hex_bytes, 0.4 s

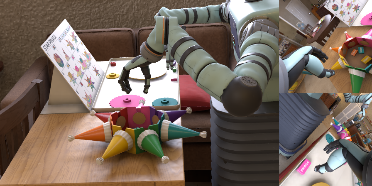R 86 634 1837, 0 100 -1, -4 -1 -100, 53, tips 13 6 105, 18 72 105, 3 73 106. L -40 493 1230, 0 100 0, 95 0 -31, 36, tips 13 -15 105, 18 -64 105, 3 -64 105. Base. Camera 716, -3 38 92, 100 7 0

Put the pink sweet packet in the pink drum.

8867009288008008005648008008008008008008008008008047FD8008008008008C3800800800800800800800800800800800800
